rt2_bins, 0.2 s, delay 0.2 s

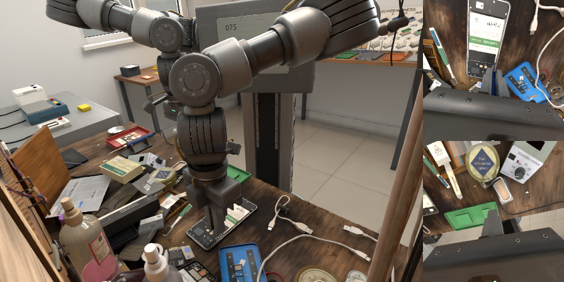R 367 -140 92, 0 0 -100, -42 -91 0, 0. L 589 31 44, 1 0 -100, 45 89 0, 8. Base. Camera 915 199 425, -80 -38 -47, -37 92 -11

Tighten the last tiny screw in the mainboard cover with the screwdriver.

0 128 128 128 128 128 128 255 128 128 128 128 128 48 255 128 128 128
